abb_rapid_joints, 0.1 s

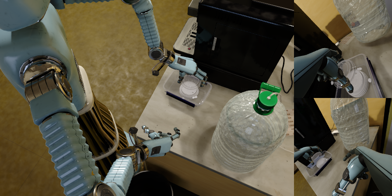R joints 12 85 -76 123 120 28 19, 320 -220 175, 4 85 -53, 91 -25 -33, 72, tips 16 23 127, 16 155 127, 7 69 81, -9 63 72, -21 61 63. L joints 87 14 -147 79 164 36 -19, 545 -7 97, 0 0 -100, -87 50 0, 87, tips 19 -40 130, 26 -144 129, 7 -142 130, -10 -63 72, -21 -61 63. Torso joints 545. Camera 192 -639 1183, 11 49 -86, 94 -32 -7
T_ROB_R: MoveAbsJ [12.1,85.3,-76.1,122.8,119.9,28.0,18.6], vmax, fine, tool0;
T_ROB_R: g_MoveTo 72.5;
T_ROB_R: Set_thumb [16.1,23.1,126.6];
T_ROB_R: Set_index [16.0,155.2,127.2];
T_ROB_R: Set_middle [6.9,68.9,81.4];
T_ROB_R: Set_ring [-9.2,62.8,72.5];
T_ROB_R: Set_little [-20.6,60.8,62.9];
T_ROB_L: MoveAbsJ [87.1,14.3,-146.5,78.9,163.8,35.8,-18.8], vmax, fine, tool0;
T_ROB_L: g_MoveTo 86.5;
T_ROB_L: Set_thumb [18.7,-39.7,130.1];
T_ROB_L: Set_index [25.6,-143.8,128.9];
T_ROB_L: Set_middle [7.2,-141.6,129.8];
T_ROB_L: Set_ring [-9.6,-62.9,71.9];
T_ROB_L: Set_little [-20.9,-60.7,62.8];
Set_torso [544.7];

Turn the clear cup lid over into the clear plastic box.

T_ROB_R: Set_thumb [16.6,23.6,126.1];
T_ROB_R: Set_index [15.9,155.2,127.3];
T_ROB_R: Set_middle [6.8,69.2,81.2];
T_ROB_R: Set_ring [-9.3,62.9,71.9];
T_ROB_R: Set_little [-20.4,60.0,63.2];
T_ROB_L: MoveAbsJ [85.7,13.7,-146.5,77.7,163.7,36.1,-19.0], vmax, fine, tool0;
T_ROB_L: g_MoveTo 71.9;
T_ROB_L: Set_thumb [18.8,-43.1,130.3];
T_ROB_L: Set_index [25.5,-142.7,129.3];
T_ROB_L: Set_middle [6.7,-138.6,130.2];
T_ROB_L: Set_ring [-10.0,-62.8,71.9];
T_ROB_L: Set_little [-20.2,-60.6,62.5];
